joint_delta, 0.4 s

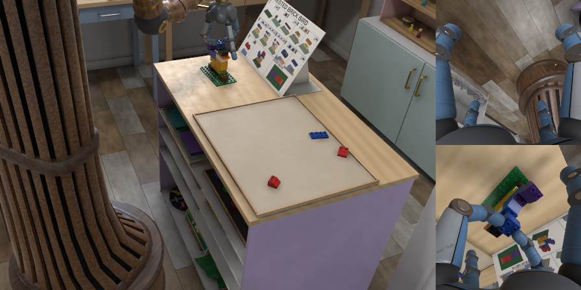R joints -32 30 41 78 -19 -100 27, 720 -177 926, 0 0 -100, 82 -58 0, 25, tips 0 -22 162, 116 0 176, 0 23 162, -124 0 174. L joints -32 24 105 69 -26 -64 85, 429 493 640, 0 0 -100, 85 -53 0, 195, tips 0 110 179, 110 0 179, 0 -110 179, -110 0 179. Torso joints 572. Base. Camera -848 -930 1787, 71 33 -62, 46 -89 5

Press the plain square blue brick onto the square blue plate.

R501495501487504517503485t500514490i500500500m500479483r495500496 B500500500
